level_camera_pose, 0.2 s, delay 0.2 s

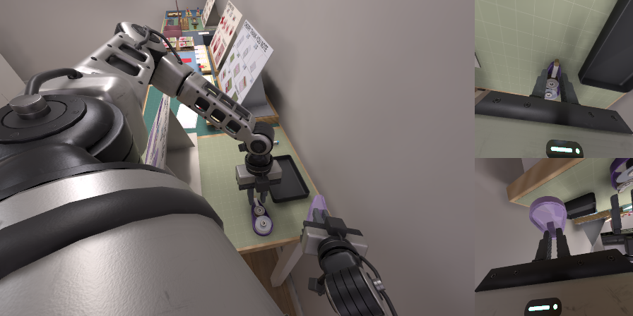R 204 454 237, 17 49 86, -98 0 19, 11. L 56 505 313, 2 99 -14, 98 0 20, 24. Base. Head 53 47. Camera 542, 0 73 69, 100 0 0
R551613309517549586402500519011 L514626328502599486598500520024 B500500500 E500500

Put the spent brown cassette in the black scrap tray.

R557614309524541588403500526000 L514626330500600500598500521024
